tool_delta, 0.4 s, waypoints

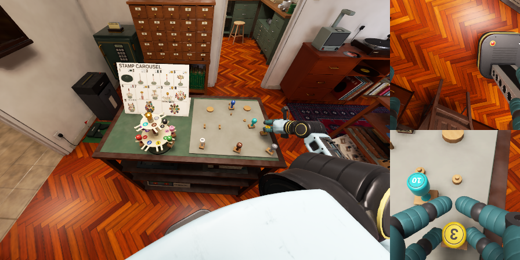R 394 537 449, -13 70 70, 98 0 18, 2, tips 19 -10 128, 19 8 128, -19 17 131, -19 -19 130. L -509 223 -54, 0 100 -1, 90 0 43, 112, tips 19 66 131, 19 -66 131, -19 -66 131, -19 66 131. Base. Head -26 52. Camera 622, 0 79 61, 100 0 0

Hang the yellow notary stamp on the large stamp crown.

R500500500500500500514t500494503i500508503m500498500r500505500 L500500500500500500500 B500500500
